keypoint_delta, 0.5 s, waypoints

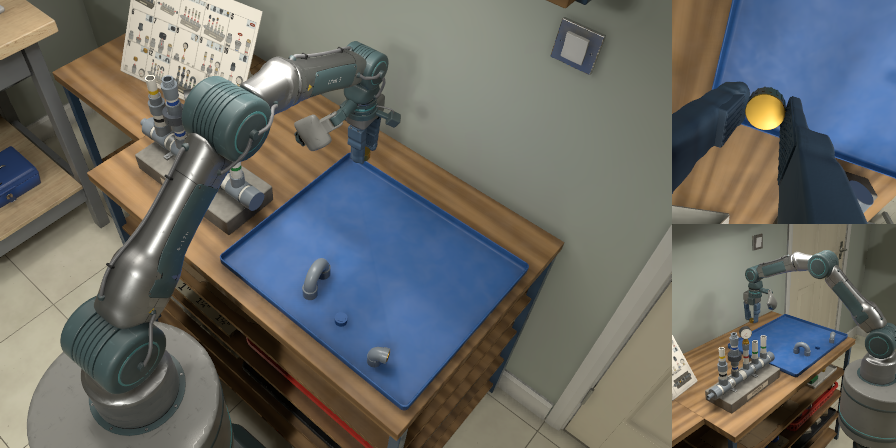R 63 1051 1049, 0 100 1, -58 1 -81, 31. Base. Camera 1209, 1 78 63, 100 -1 0

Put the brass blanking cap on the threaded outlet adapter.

R362404527480500475519500524 B500500500
